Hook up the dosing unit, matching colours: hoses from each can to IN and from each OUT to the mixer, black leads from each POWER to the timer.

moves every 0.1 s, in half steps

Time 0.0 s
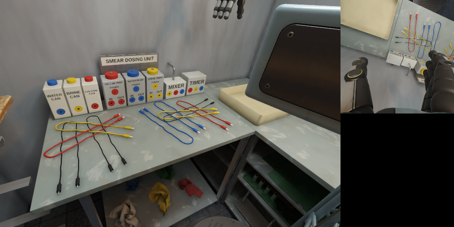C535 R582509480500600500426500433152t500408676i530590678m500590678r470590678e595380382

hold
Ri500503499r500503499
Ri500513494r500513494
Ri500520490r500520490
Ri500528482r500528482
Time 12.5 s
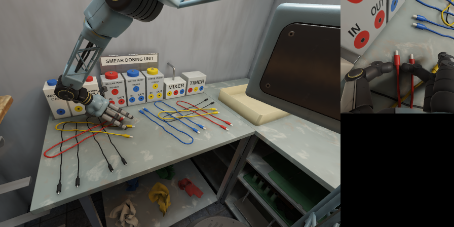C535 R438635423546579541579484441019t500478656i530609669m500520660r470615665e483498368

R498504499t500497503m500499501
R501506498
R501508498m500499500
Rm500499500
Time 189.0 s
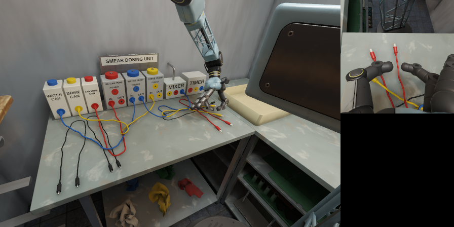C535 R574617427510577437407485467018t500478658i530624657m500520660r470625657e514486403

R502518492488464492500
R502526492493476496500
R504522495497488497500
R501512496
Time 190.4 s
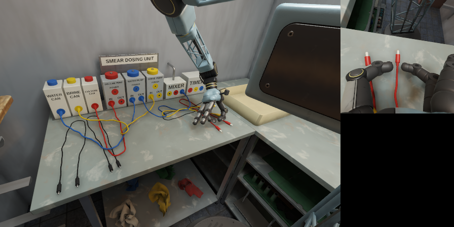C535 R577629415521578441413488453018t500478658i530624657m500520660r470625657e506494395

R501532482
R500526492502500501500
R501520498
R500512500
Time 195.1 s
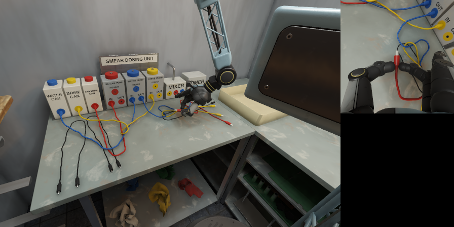C535 R528617424442580514506487599007t500483658i530603674m500513661r470596675e520457406

R486496556501560498500
R493498560501560498500e494480492
R495498565502558499500e492482491
R502500571502558499500e492486491
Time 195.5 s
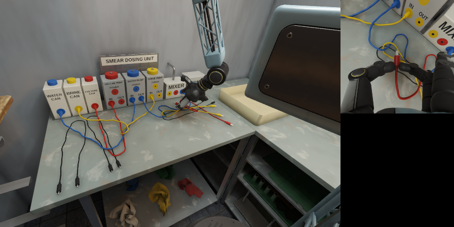C535 R527617438454580537548487587007t500483658i530608670m500513661r470595676e521452405

R508500579501558498500e492490491
R508504588501552498500e493494494
R510508593502548499500e496504499
R510518593502542499500e494516500
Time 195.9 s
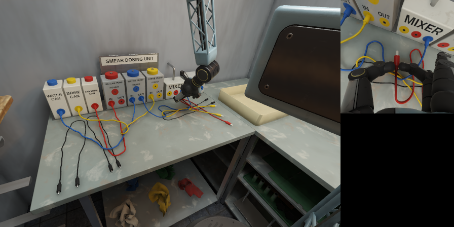C535 R530618458471580552577487562007t500483658i530608670m500513661r470595676e521451405

R509526590501536498500e493528502
R505532576501530496500e491536502
R502534559501522496500e491538502
R500524535501514498500e490532499
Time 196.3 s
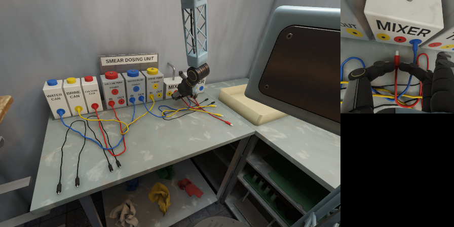C535 R531624472482581557588487547007t500483658i530608670m500513661r470595676e521458406

R499512518
R498504506502502499500t500512493i500499500m500483491
Rt500508495m500489494r500498501
R500500500500500500500t500507496m500491496
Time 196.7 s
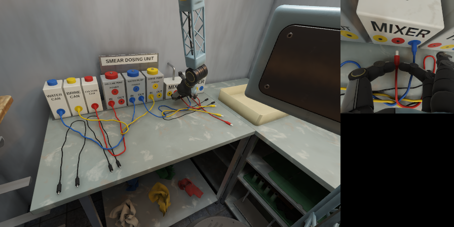C535 R531626474484580558589486544007t500483658i530606671m500513661r470594677e519460406

Ri500496502m500491495r500499500
Ri500494503
Rt500508495m500489494r500502499
R497500503t500511493i500496502m500483490r500504499
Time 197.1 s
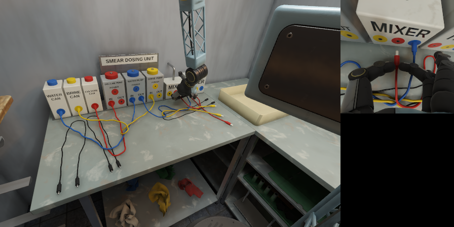C535 R531626474484580557589486544007t500483658i530601673m500513661r470594676e519460406

R495500509t500512492i500496502m500481489r500502499
R495500509t500513492i500495502m500480489
R498500506
R499500502i500496501m500480488r500499500
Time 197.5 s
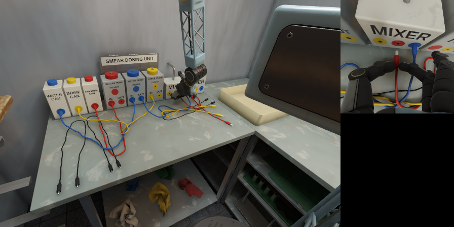C535 R530626476484580557589486544007t500483658i530596676m500513662r470595676e520460406

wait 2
Ri500515493r500515493
Ri500523487r500523487
Ri500522486r500522486
Ri500520485r500519485
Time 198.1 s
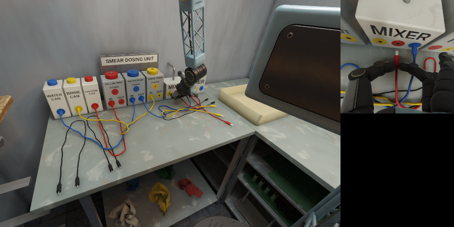C535 R530626476484580557589486544007t500483658i530614666m500513662r470614666e520460406

hold
hold
hold
hold
hold
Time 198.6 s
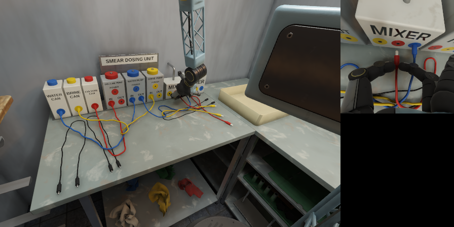C535 R530626476484580557589486544007t500483658i530627655m500513662r470625656e520460406

R497498512502502501500
R492496521506504502500
R490498520504504501500
R492500514
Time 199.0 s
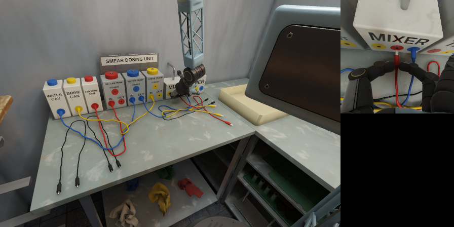C535 R529625479485579559590486541007t500483658i530627655m500513662r470626656e519461406

R495500511
R497500510
R494498513
R494498515
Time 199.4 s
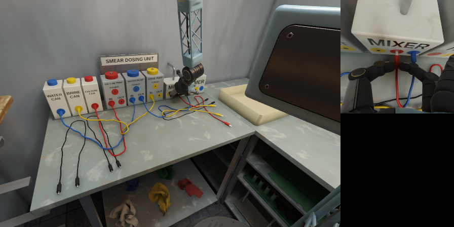C535 R528625481485579559590486541007t500483658i530627655m500513662r470626656e519461406

R494498515
R494498515
hold
hold
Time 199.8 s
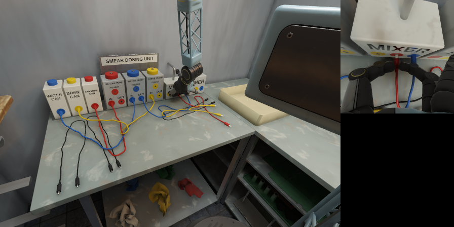C535 R527625483485579559590486541007t500483658i530627655m500513662r470626656e520461407

hold
hold
hold
hold
hold
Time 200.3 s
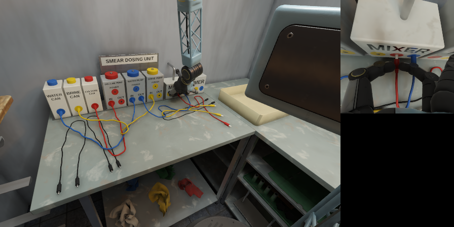C535 R527625483485579559590486541007t500483658i530627655m500513662r470626656e520461407

R504500495
R508500488
R509500482e490498493
R509500484
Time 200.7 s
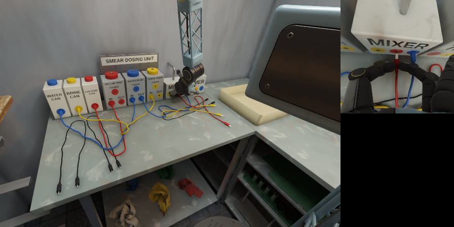C535 R528625480485579559590486541007t500483658i530627655m500513662r470626656e519461406

R505500489
R504500495
R501500496
hold
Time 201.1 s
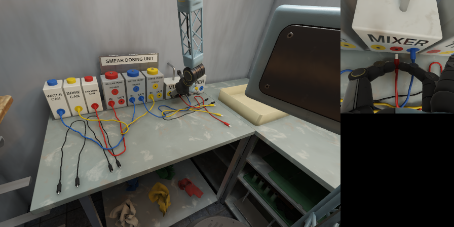C535 R529625479485579560590486541007t500483658i530627655m500513662r470626656e518461406

hold
hold
R495508488500492500500
R489516474499484502500
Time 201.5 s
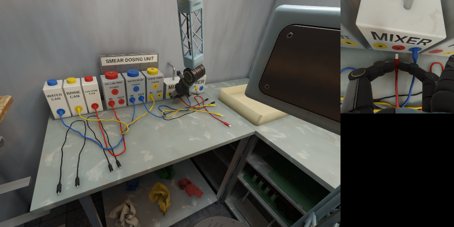C535 R528627477483579559588486545007t500483658i530627655m500513662r470626656e519461406

R485524466497478503500
R482528468497476503500
R486528477499482502500
R489526486499488502500
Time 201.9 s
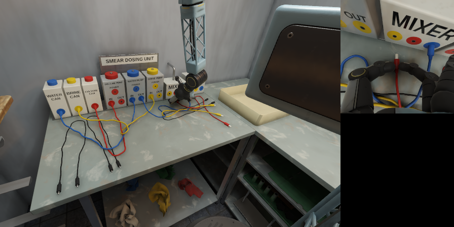C535 R524632471473579555581488557007t500483658i530627655m500513662r470626656e522465408

R495520494
R501514498e501514502
R500508500e498510499
Re498508499
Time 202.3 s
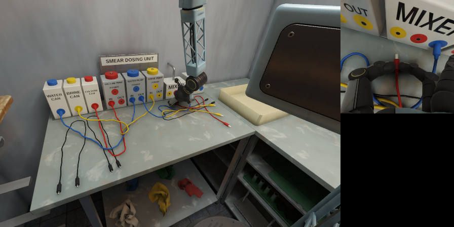C535 R524635471472579554580488559007t500483658i530627655m500513662r470626656e522468409

R500506500
hold
hold
hold
hold
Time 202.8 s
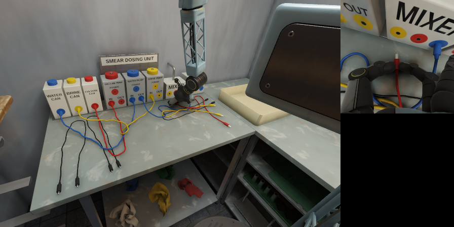C535 R524635471472579554580488559007t500483658i530627655m500513662r470626656e522468409

hold
R502506499t500508495m500487493
Rt500501499m500497499
Rt500499500m500501500
hold
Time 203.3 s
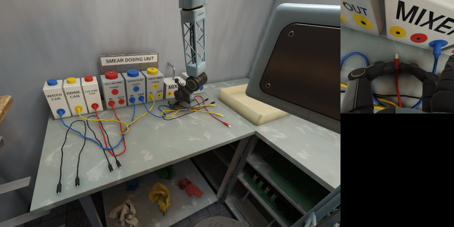C535 R524635471472579554580488559007t500483658i530627655m500513661r470626656e522469409

R504504493t500499500m500501500
R508502488t500498500m500501500
R508504488t500495500m500504500
R507506492t500493500i500499501m500508499r500500501
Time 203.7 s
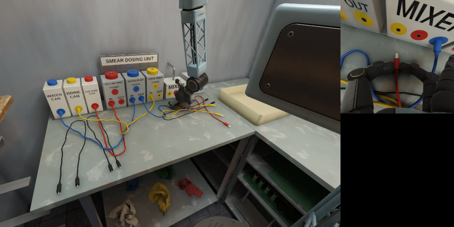C535 R525635469472579554580488559011t500481657i530627655m500516662r470626656e522469409

R506508495t500492501
Rm500503499r500499501
Rt500494502i500499501m500499499
Rt500494503r500499501
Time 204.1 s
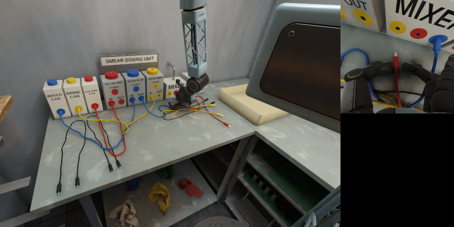C535 R526635469472579554580489558021t500477656i530626656m500521661r470625657e523469409

hold
R501506496t500495504
Rt500495504
R499504496t500495504
R500502494t500495505
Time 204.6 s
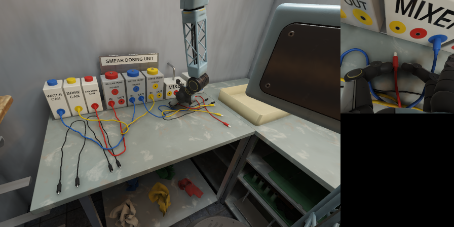C535 R526635469472580554580489559021t500476657i530625657m500520660r470625657e523469409

R503502490
R505502489
R505506491
R502510494t500498502
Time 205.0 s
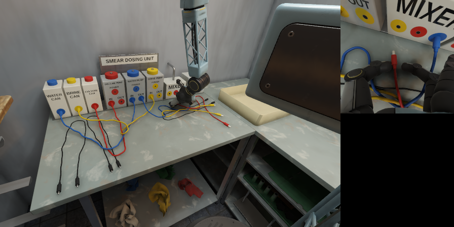C535 R526635468472579554580489559022t500474659i530625657m500520660r470625657e523468409

hold
R503510497t500498502
Rt500498502
hold
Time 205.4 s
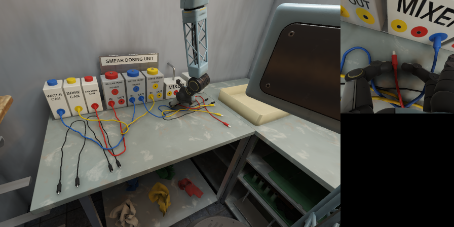C535 R526635467471579554580489558021t500475659i530625657m500520660r470625657e523468409

R503508497499498498500
R501504498490492493500
R498498499482488489500t500498501e517472507
R496494501484488489500
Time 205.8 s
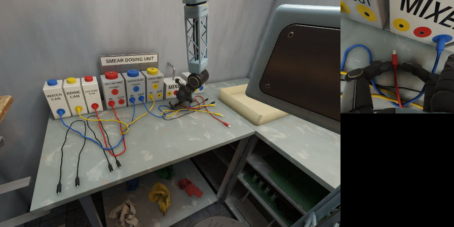C535 R526635467473585545576491564022t500475659i530625657m500520660r470625657e526465410

R495492503488490490500
Rt500501499
Rt500502499
hold
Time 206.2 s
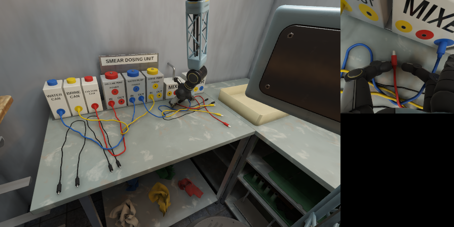C535 R525634467474587541574491567022t500475659i530625657m500520660r470625657e528462411

Rt500502499
hold
hold
R501500498t500504499m500497500
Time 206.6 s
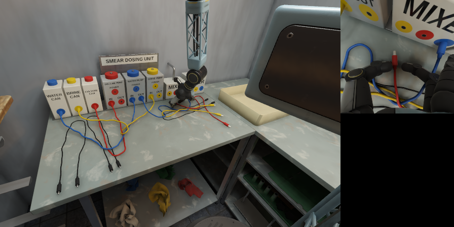C535 R525634467474587541574491567020t500476658i530625657m500520660r470625657e528462411

Rt500505500m500495500
Rm500495500
Rt500504500m500495500
Rt500504500m500495500
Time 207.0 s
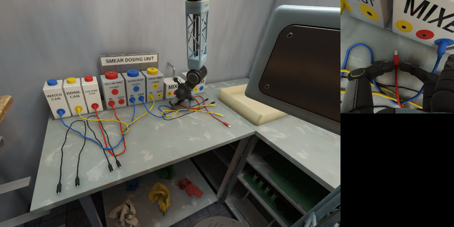C535 R525634467474587541574491567010t500481658i530625657m500514660r470625657e528462411

Rt500504500m500495500
Rt500504499m500495500
Rt500500499i500499501m500498499
Rt500502498i500496503m500496497r500496503
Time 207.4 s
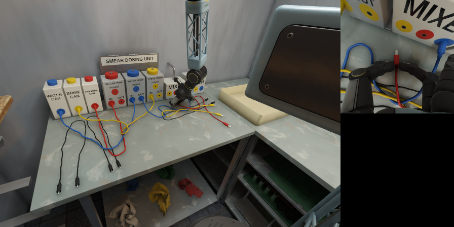C535 R525634467474587541574491567007t500482659i530625657m500512661r470625657e528462411

R500500500t500501499i500497503m500497498r500497503
Rt500501500i500501499m500499500r500501500
Rt500500501i500503497m500501501
hold
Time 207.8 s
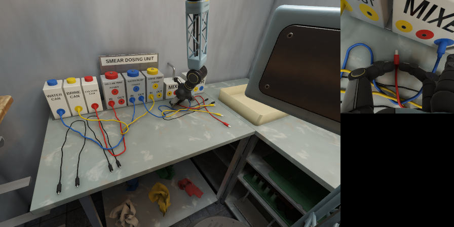C535 R525634467474587541574491567007t500482659i530624658m500513661r470624658e528462411

Rt500499500m500502500r500501499
Rt500498500i500500501m500502500
Rt500495500m500505500
Rt500495500i500500501
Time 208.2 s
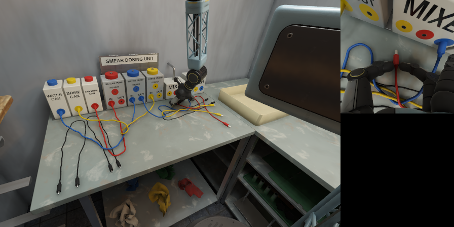C535 R525634467474587541574491567013t500479659i530625657m500516661r470623658e528462411

hold
Ri500501499
hold
hold
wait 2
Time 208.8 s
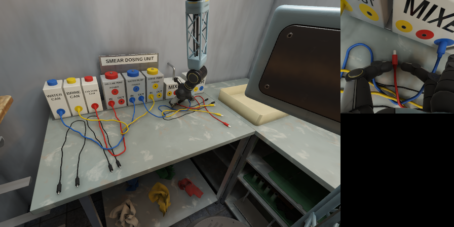C535 R525634467474587541574491567018t500477659i530625656m500518661r470623659e528462411

hold
R503500497
hold
hold
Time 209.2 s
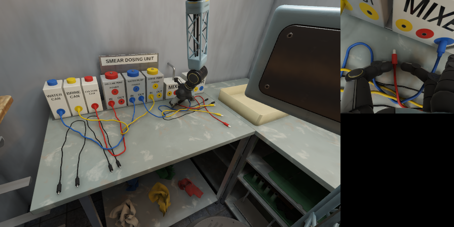C535 R526634467474587541574491567018t500477659i530625656m500518661r470623659e528462411

hold
Rt500503499m500498499
Rt500506499m500494499
Rt500507499m500494499
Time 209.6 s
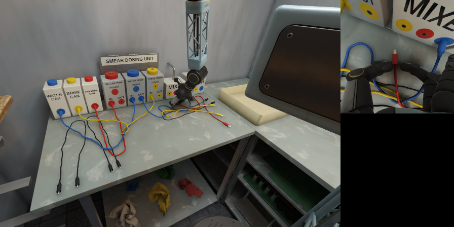C535 R526634467474587541574491567012t500480658i530625656m500515661r470623659e528462411

Rm500494499
Rt500504500m500495500
Rt500499499i500499501m500498499
Rt500501498i500496503m500496497r500499501
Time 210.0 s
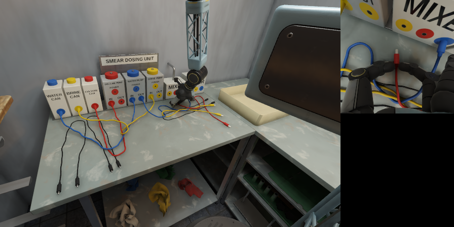C535 R526634467474587541574491567007t500482658i530625657m500512661r470623659e528462411

Ri500493506r500496504
Rt500504499i500493506m500495498r500494505
Ri500492506r500494505
Ri500492506r500495504
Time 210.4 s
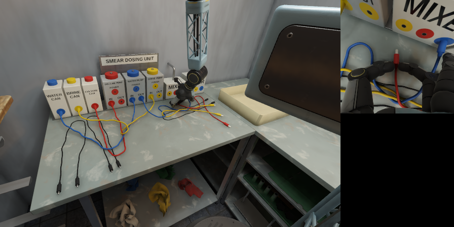C535 R526634467474587541574491567007t500482659i530616664m500512661r470617663e528462411

Rt500504498i500493505r500496503
R500488500t500507496i500494504m500490494r500498501
R502472501t500510494i500494504m500484490r500498502
R503458503502504501500t500512492i500493504m500481487r500494504
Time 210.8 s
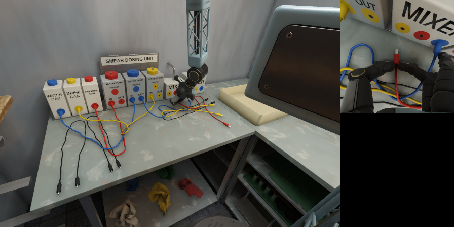C535 R526630467474587541574491566007t500482659i530608669m500512661r470614666e528459411

R505452506504508501500t500513492i500492505m500480488r500492505
R511462514508518502500i500493504
R515478525513526504500i500493504r500493504
R517498526514528502500r500493504e451526475
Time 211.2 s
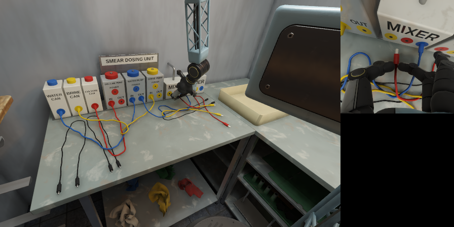C535 R529623471479583551583488554006t500482659i530600674m500511661r470605672e525454408

R516512523512526501500e454536478
R511516518510518501500i500497501r500495503e465534484
R507512510e478522489
Re489512495
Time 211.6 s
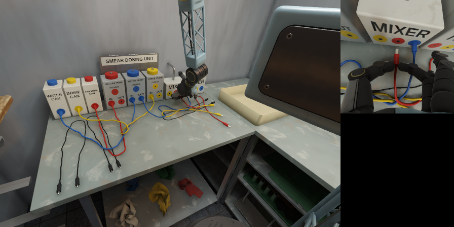C535 R531626474484581557589486544006t500482659i530596676m500511661r470599675e518460405

Rt500514491i500498501
R501500498500502500500
hold
hold
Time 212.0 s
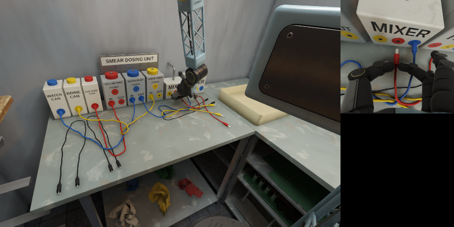C535 R531626474484580557589486543006t500482659i530595676m500511661r470599675e518460405

R499500504t500521485i500502499m500470478r500501499
R498500508t500526481m500464470
R497500510i500501499r500500499
R498500508t500527479i500499500m500463470r500498501
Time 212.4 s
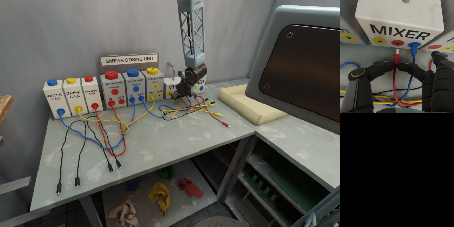C535 R530626476484580557589486543006t500481660i530596676m500510660r470599675e518460405

R497500503t500528479m500463469r500496501
hold
R500500500
Rt500530478m500463470r500499501
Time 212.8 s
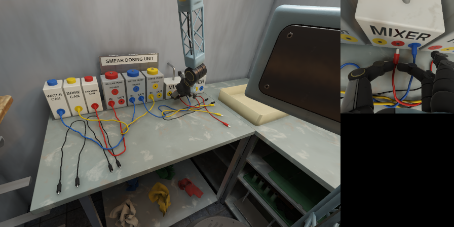C535 R530626476484581557589486543005t500481661i530595676m500509660r470595676e518461405

Rt500530477i500503499r500504499
Ri500517491r500516491
Ri500523486r500522486
Ri500522485r500522485
